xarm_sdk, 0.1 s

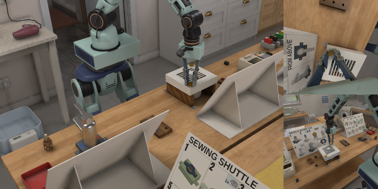R 491 150 128, 0 0 -100, -88 -48 0, 21. Base. Camera 1465 -778 921, -70 48 -54, 59 81 -5
arm.set_servo_cartesian([491.1, 149.8, 127.8, 180.0, 0.2, -61.6])
arm.set_gripper_position(131)
base.move(0.0, 0.0, 0.0)

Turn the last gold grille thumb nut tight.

arm.set_servo_cartesian([491.0, 149.8, 127.9, 180.0, 0.2, -87.9])
arm.set_gripper_position(0)
